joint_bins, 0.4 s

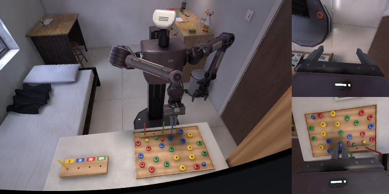R joints 128 13 -114 105 -67 14 3, 489 -12 957, 31 -1 -95, -3 -100 0, 7. L joints 63 117 -143 130 -14 -27 74, 53 381 643, 0 -1 -100, 0 100 -1, 110. Torso joints 632. Base. Camera 976 -221 1697, -70 8 -71, 12 99 -1

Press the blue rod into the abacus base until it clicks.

135 173 105 139 134 122 89 0 128 127 127 127 128 129 128 255 129 128 128 128
